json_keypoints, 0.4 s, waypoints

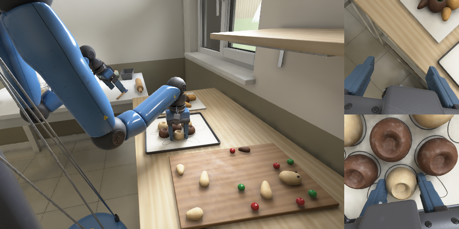R 492 -153 18, 0 0 -100, 82 -57 0, 55. L 438 252 173, 52 5 -85, 10 -100 0, 94. Base. Camera 12 -675 459, 59 68 -43, 74 -67 -6
{"right": {"points": [492.1, -152.7, 138.0, 460.7, -131.1, 18.1, 522.5, -174.2, 17.9]}, "left": {"points": [375.7, 245.6, 275.3, 443.7, 194.9, 173.0, 432.7, 308.3, 172.9]}, "base": [0.0, 0.0, 0.000]}

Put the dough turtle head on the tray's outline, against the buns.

{"right": {"points": [492.3, -152.8, 145.5, 460.0, -130.4, 25.6, 523.8, -175.0, 25.4]}, "left": {"points": [375.7, 245.5, 275.2, 443.7, 194.8, 173.0, 432.6, 308.3, 172.9]}, "base": [0.0, -0.1, 0.000]}
